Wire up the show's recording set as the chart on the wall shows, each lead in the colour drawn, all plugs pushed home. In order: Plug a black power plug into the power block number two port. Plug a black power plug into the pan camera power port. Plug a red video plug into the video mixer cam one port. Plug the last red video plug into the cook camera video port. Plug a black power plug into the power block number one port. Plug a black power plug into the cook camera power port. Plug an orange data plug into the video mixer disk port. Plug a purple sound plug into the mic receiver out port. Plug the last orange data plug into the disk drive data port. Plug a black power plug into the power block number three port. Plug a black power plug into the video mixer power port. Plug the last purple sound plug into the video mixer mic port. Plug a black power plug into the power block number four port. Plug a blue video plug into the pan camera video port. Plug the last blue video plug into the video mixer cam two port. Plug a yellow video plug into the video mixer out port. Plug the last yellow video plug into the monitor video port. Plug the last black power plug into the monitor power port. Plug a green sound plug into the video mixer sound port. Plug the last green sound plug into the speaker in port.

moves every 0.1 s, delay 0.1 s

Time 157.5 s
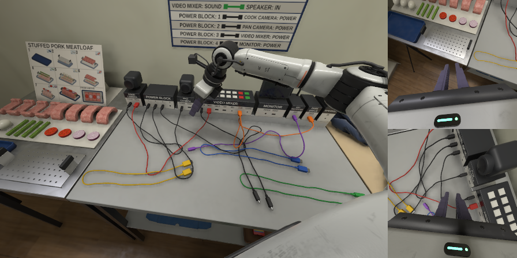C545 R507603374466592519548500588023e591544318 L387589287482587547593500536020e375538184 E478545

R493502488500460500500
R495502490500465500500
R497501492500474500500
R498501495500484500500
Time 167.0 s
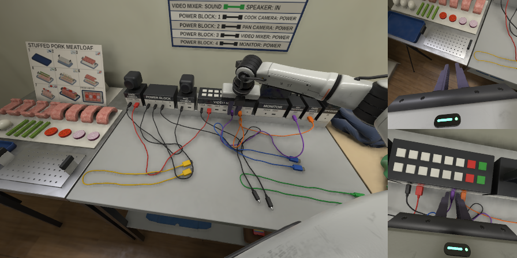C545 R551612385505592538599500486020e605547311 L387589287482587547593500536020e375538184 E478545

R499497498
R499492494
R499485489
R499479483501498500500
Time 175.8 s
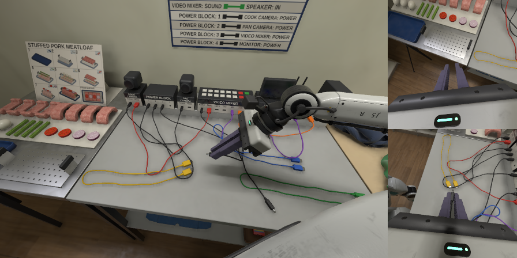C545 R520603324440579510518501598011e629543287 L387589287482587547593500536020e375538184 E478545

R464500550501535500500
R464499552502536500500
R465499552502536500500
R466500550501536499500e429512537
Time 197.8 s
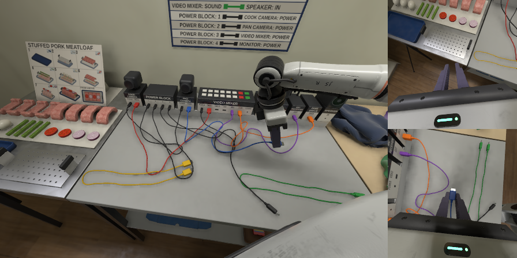C545 R579605334539592493483500401019e617536301 L387589287482587547593500536020e375538184 E478545

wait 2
R493499507500493500500e494495505
R485499515500484500500
R475498524501475500500
R467497531501467501500
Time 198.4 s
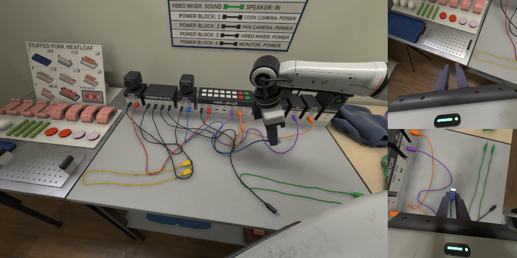C545 R576605338539592498495500400019e615535304 L387589287482587547593500536020e375538184 E478545

R463497534500463500500
R462499535500462500500
R461500535501462501500
R461499535501462501500e486496508
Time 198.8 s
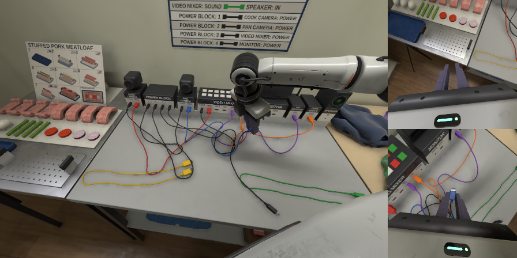C545 R560604352535592517546499411019e605534311 L387589287482587547593500536020e375538184 E478545

R461499534501462501500e486494507
R460500533501462501500
R462501532501464501500
R466503531501467501500
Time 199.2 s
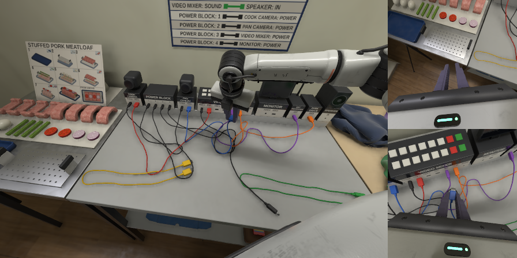C545 R543604367520592534587500451019e598532314 L387589287482587547593500536020e375538184 E478545

R477510527500477501500
R488517522500487501500
R496517516
R500513510501499500500
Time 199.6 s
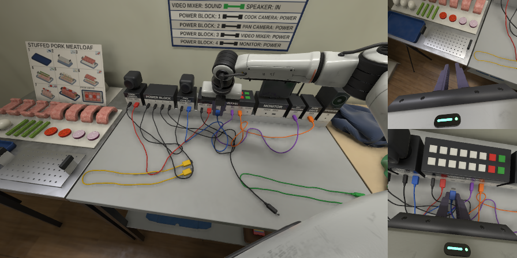C545 R533608379506592538599500485019e593535317 L387588287482587547593500536020e375538184 E478545

R501507505
hold
hold
hold
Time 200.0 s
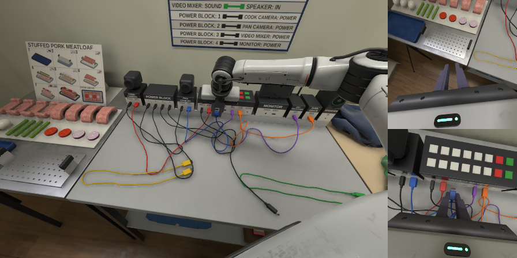C545 R533612382506592539599500486019e592536317 L387588287482587547593500536020e375538184 E478545

hold
R501502506
R502503511
R501502511
R501500509
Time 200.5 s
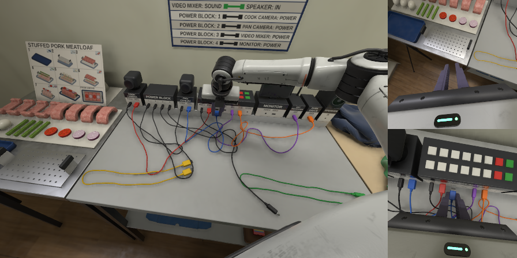C545 R533612384506592539599500486019e591537318 L387588287482587547593500536020e375538184 E478545

R501500508
R501500509
R502500511
R502500513
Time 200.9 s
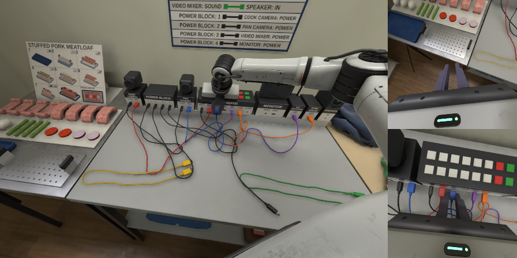C545 R533613387506592538599500486019e590537319 L387588287482587547593500536020e375538185 E478545

R502500513
R501500508
R501500504
R500500499
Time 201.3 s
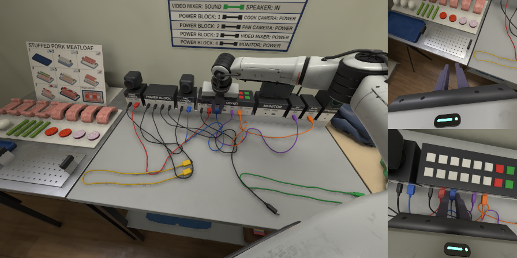C545 R534613388506593537599499486019e589538319 L387588287482586547593500536020e375538185 E478545

R500500498
hold
hold
R500499499499500500510
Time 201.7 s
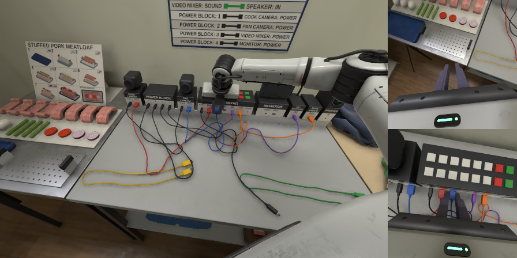C545 R534613388506592539599500486019e590537318 L387588287482587547593500536020e375538184 E478545

R500499499499500500509
hold
R500500499
R499497497
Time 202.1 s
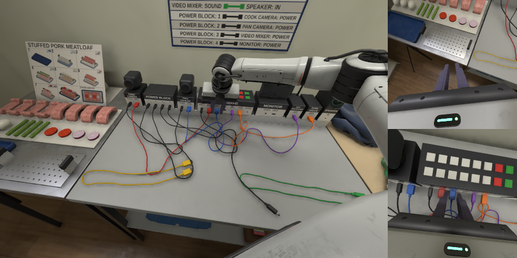C545 R534612388506592539599500486028e590537318 L387588287482587547593500536020e375538184 E478545

R498491492
R497483486
R495477479500502500500e506485497
R488480470499509501500
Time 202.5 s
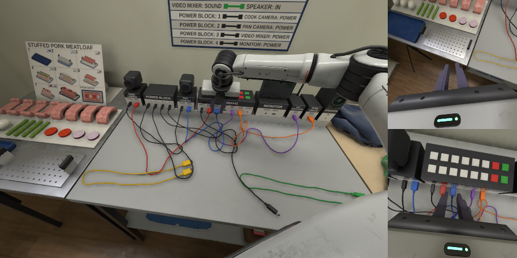C545 R533607383506592539599500485028e591536317 L387588287482587547593500536020e375538184 E478545

R478491461498518501500
R469501454496524500500
R465506451496528501500
R463507449496530501500
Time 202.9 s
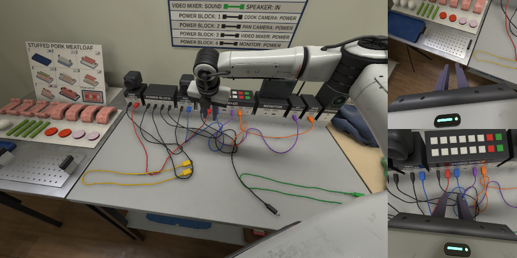C545 R522604365515593533591500458028e585532319 L387589287482587547593500536020e375538184 E478545

R462507448497531502500
R462508448497531502500
R462508449497530503500e455507501
R464511452497528503500e460507498 Le500499500
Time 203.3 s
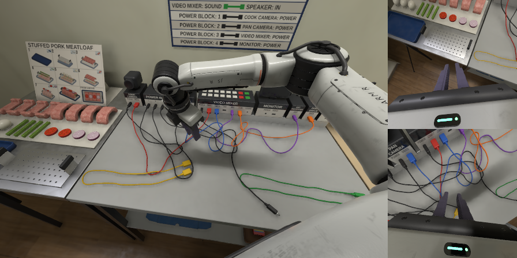C545 R505608343524595520562500422028e566535323 L387589287482587547593500536020e375538184 E478545

R469516456498523503500
R478519466499515502500
R487518479499507501500
R495515490
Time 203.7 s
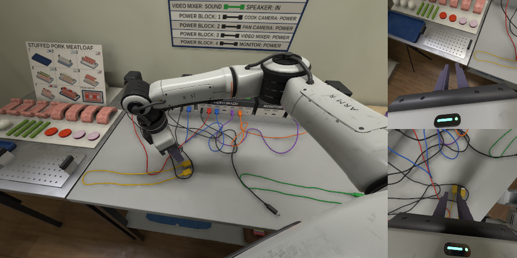C545 R493614326526596511537500407028e551539322 L387589287482587547593500536020e375538184 E478545

R498507497
hold
hold
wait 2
R506501501500501500518
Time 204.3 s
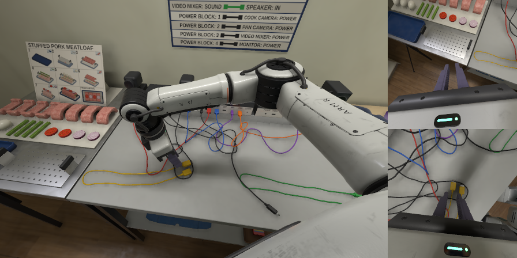C545 R492617325526596510536500407028e549542321 L387589287482587547593500536020e375538184 E478545

R512503503
R517507505501502500500
R519509506
R514511504500501500500
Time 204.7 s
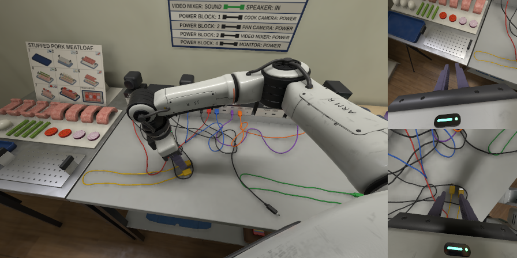C545 R497619326526596510535500406046e554542322 L387589287482587547593500536020e375538184 E478545

R507512502
R502511501
R501508499
R502504494
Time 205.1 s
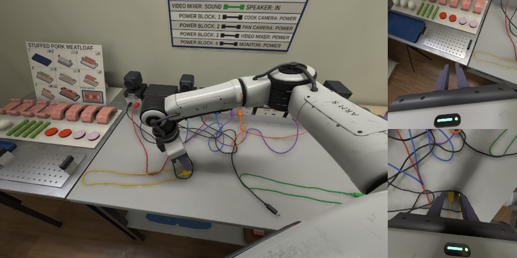C545 R501624327526596509534500406046e557544322 L387589287482587547593500536020e375538184 E478545

R504503489
R505503486
R506502486
R504496490
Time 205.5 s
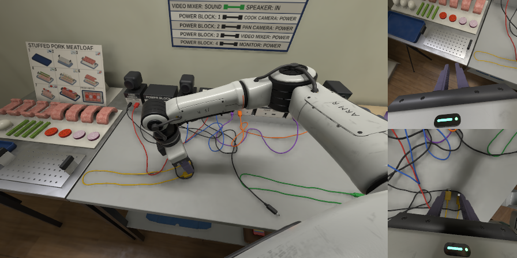C545 R502624324525596510534501406045e558545322 L387589287482587547593500536020e375538184 E478545

R501490496499500499485
R490487503
R480489506
R476491507
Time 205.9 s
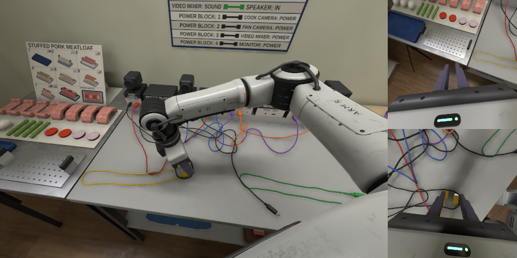C545 R501621322526596509534500406041e557543322 L387589287482587547593500536020e375538184 E478545

R477491507
R486494505
hold
R500500500
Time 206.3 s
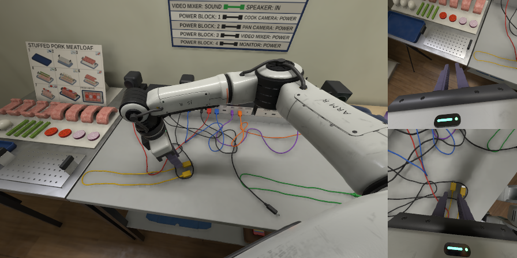C545 R492617324527596509534499406030e549542321 L387589287482587547593500536020e375538184 E478545

hold
R501501500500500501497
R507502503500500501497
R514504505
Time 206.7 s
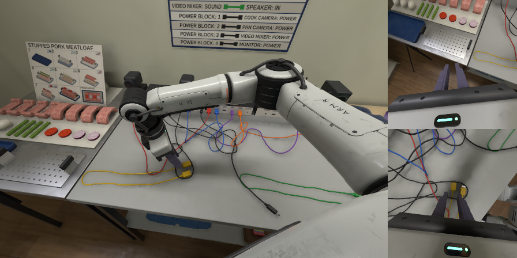C545 R492617324526596509534500406030e549542321 L387589287482587547593500536020e375538184 E478545

R517505506500501500500
R516506505
R510510503
R504515501
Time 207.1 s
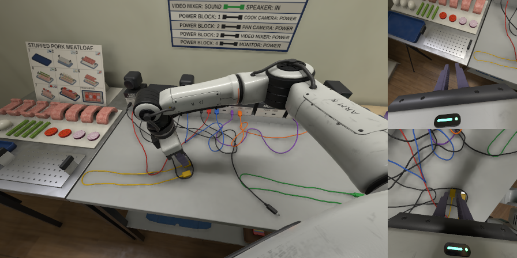C545 R499619327525596509533500406027e556543322 L387589287482587547593500536020e375538184 E478545

R500517500
R499516500
R500510500
hold
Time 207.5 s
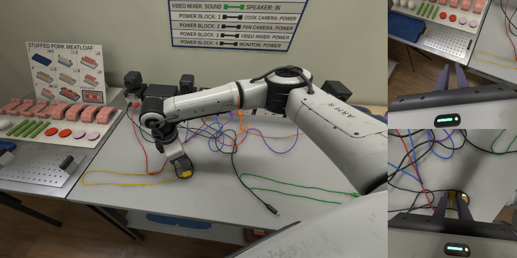C545 R500626327526596509533500406027e556546322 L387589287482587547593500536020e375538184 E478545

hold
R500500500501500500473
hold
hold
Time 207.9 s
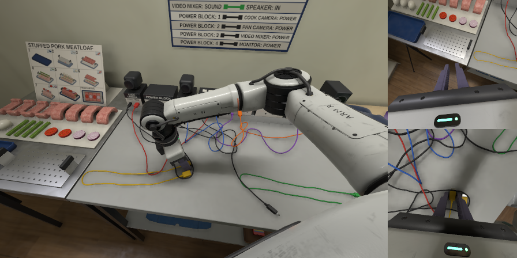C545 R500627327526596509533500406027e556547322 L387589287482587547593500536020e375538184 E478545

hold
hold
hold
hold
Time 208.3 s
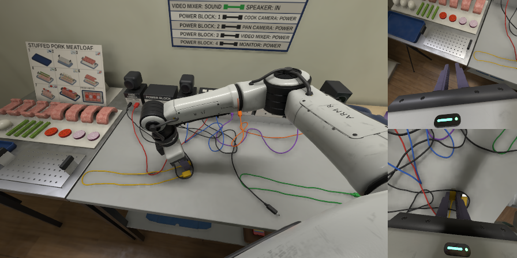C545 R500627327526596510533501406019e556547322 L387589287482587547593500536020e375538184 E478545

hold
R496499499
R490498497
R484496494
R481492493
R483483494
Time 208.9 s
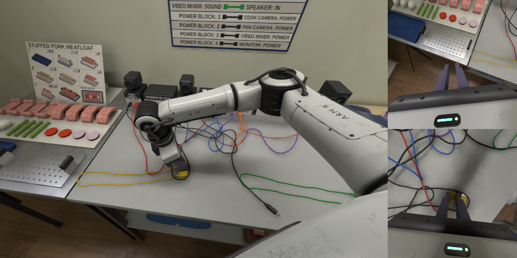C545 R496626326526596510533501406019e552547321 L387589287482587547593500536020e375538184 E478545

R487475495
R492475497
R496480498
R498489499
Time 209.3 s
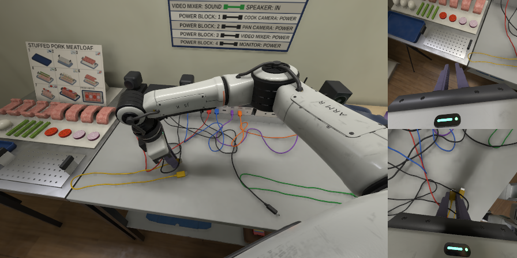C545 R490617324526596510533501406019e547543321 L387589287482587547593500536020e375538184 E478545

hold
R500500500
hold
hold
R500500500499494503500
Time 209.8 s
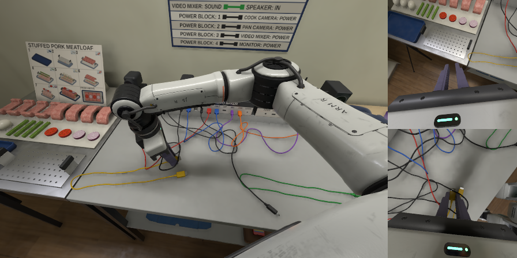C545 R489614323526596510533501406019e547541321 L387589287482587547593500536020e375538184 E478545

R499500501497487505500
R498500501495481508500
R497500500493475511500
R498500500491472511500
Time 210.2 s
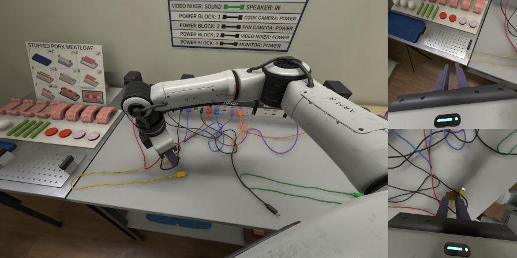C545 R489614324514599509553500415019e552541322 L387589287482587547593500536020e375538184 E478545

R499499499490471510500
R499499498489471509500
R499499498489472508500
R500499498488472507500
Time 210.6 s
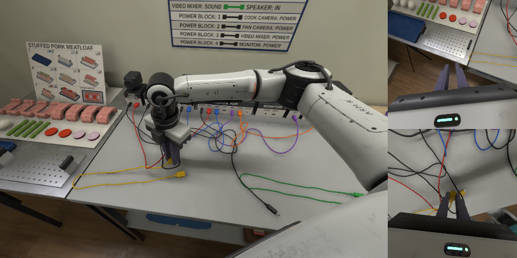C545 R488614323498600496584500446019e564544323 L387589287482587547593500536020e375538184 E478545

R501499497487471506500
R502499497486471504500
R503498497487472502500
R503498498490478501500
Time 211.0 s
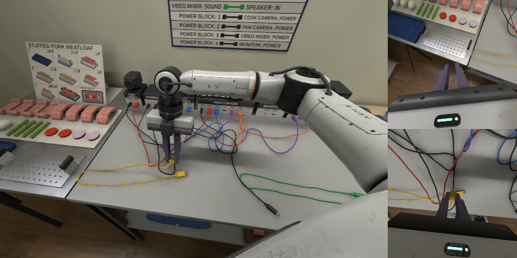C545 R489613322496597474599500487019e565547322 L387589287482587547593500536020e375538184 E478545

R502498498493485500500
R501499499497492500500
R500500500499497500500
hold
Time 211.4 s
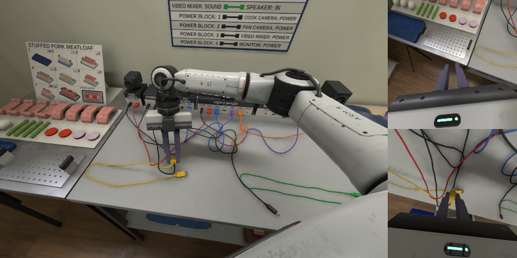C545 R489613321502594466600500506019e560548322 L387589287482587547593500536020e375538184 E478545

hold
hold
R507496508503501500500
R516490517507502500500
R527485529510503501500
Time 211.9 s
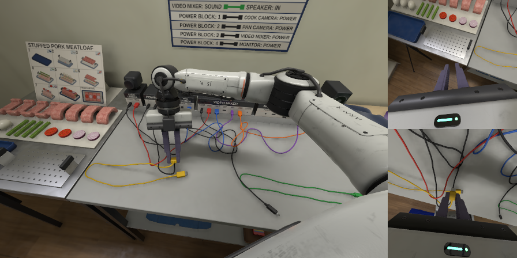C545 R491612323502594467600500506019e561548322 L387589287482587547593500536020e375538184 E478545

R535483537513504500500
R539486543514505500500
R541493545514505500500
R542498545515505499500
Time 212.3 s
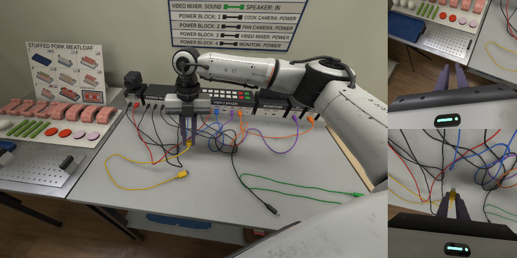C545 R505606338500599485600500500019e576542322 L387589287482587547593500536020e375538184 E478545

R542499545515505499500e533492492
R543499546515505499500
R543500546515505499500
R541501544515504498500
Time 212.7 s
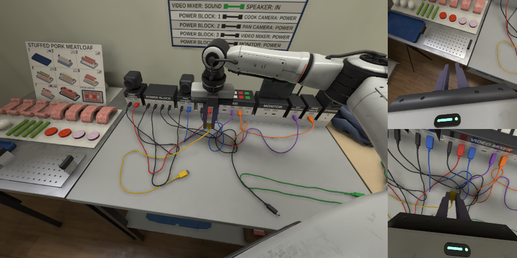C545 R524604358500600507600500492019e590539318 L387589287482587547593500536020e375538184 E478545

R537503541513504498500
R526510535509503499500
R515516527505502499500
R507517518503501499500
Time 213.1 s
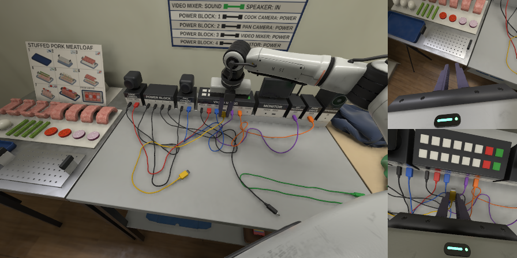C545 R539606375503597525599500486019e598540315 L387589287482587547593500536020e375538184 E478545

R503513510
R501507504
hold
hold
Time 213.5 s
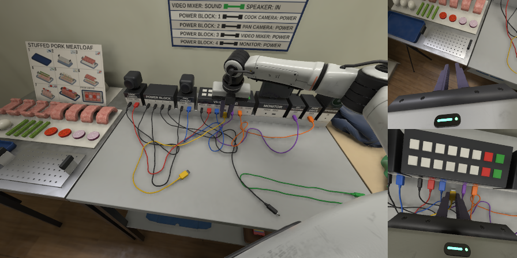C545 R542612380504596527599500486019e597542315 L387589287482587547593500536020e375538184 E478545

hold
hold
R500501506
R501502512
R501502512
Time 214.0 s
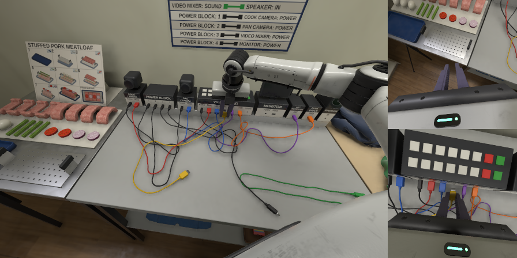C545 R542612382504596527599500486019e597542315 L387589287482587547593500536020e375538184 E478545

R501501509
R501500508
R502499510
R501499512
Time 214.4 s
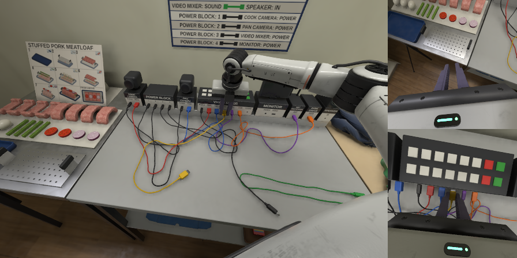C545 R542613386504596526599499486019e594543317 L387589287482587547593500536020e375538185 E478545

R501500513
R501500512503500501500
R501500508
R500500504
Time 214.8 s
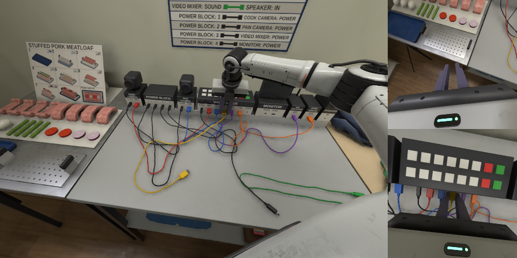C545 R542613387504597526599500486019e592543318 L387589287482586547593500536020e375538185 E478545

R500500499
hold
R499499498
hold
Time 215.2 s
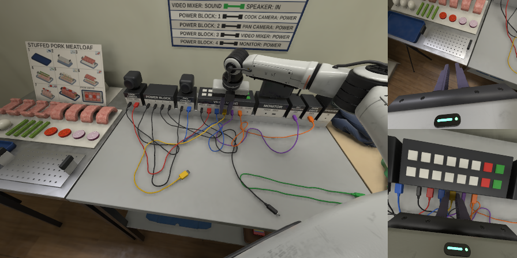C545 R542613387504596528599500486019e594543316 L387589287482587547593500536020e375538184 E478545

hold
R500499499499500500510
R500499499499500500509
R500499498500500500500
hold
